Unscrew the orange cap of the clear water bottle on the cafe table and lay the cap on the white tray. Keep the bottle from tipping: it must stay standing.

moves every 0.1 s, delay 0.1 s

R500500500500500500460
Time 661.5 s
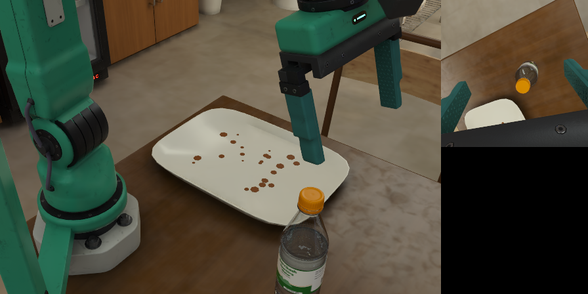C536 R531574355527595486425512435110

R500501501502507499500
R499502502506518498500
R499504504510533497500
R498505505514546496500
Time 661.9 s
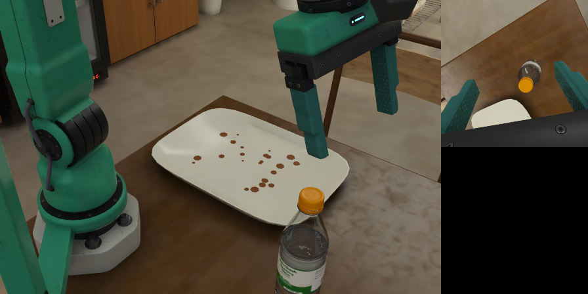C536 R531574355526596487415516450070

R498507506516554496500
R498507506516558496500
R498508506516559496500
R498507506516560496500
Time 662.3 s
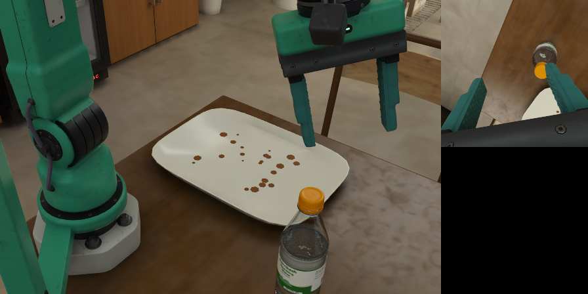C536 R530577357523597489404524514070

R497508506515560496500
R498508506515560497500
R498508506514560497500
R498508506514560497500
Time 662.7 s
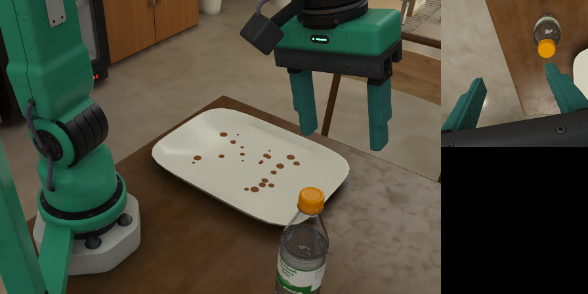C536 R530579359520598491438520576070

R498508506513560498500
R498508506513560498500
R498508506512561498500
R498508505511561498500
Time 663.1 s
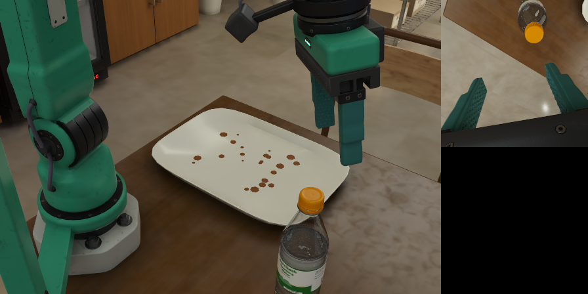C536 R529582361516598493503507600070

R498508505511561499500
R498508505510561499500
R498509506510561499500
R498509506509561500500
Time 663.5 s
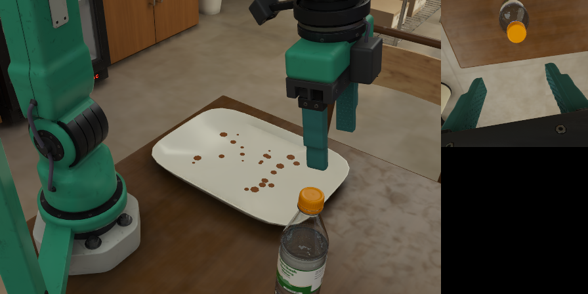C536 R528585362513599494567495574070

R498509505509561500500
R498509505508561500500
R498509505507562500500
R499510505507562501500
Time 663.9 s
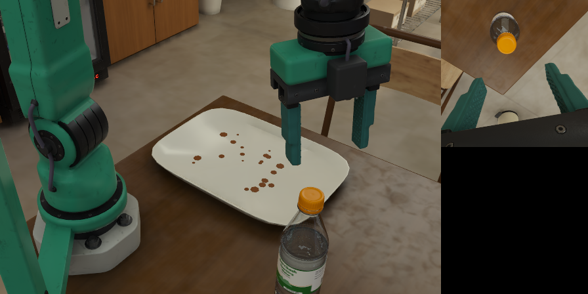C536 R527588364510599496599491512070

R499510504506562501500
R498511504506561501500
R498511504505561501500
R498512504505562502500
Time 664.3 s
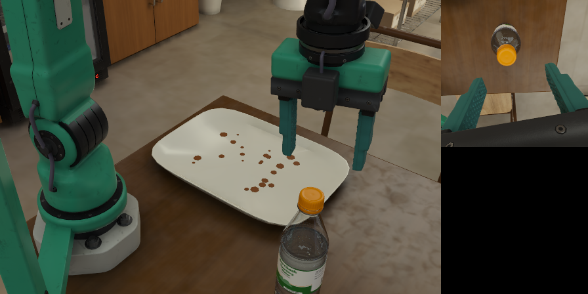C536 R527592366506600498582494443070

R499513503504562502500
R498514503503562502500
R499514503503558502500
R499513503502552502500
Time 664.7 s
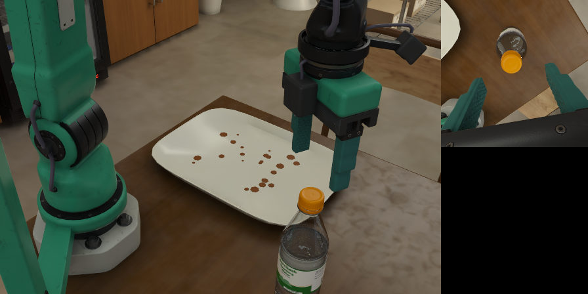C536 R526596367502600499525499403070

R499513502501542502500
R499513501501533501500
R499510500500521501500
R500506500500511500500
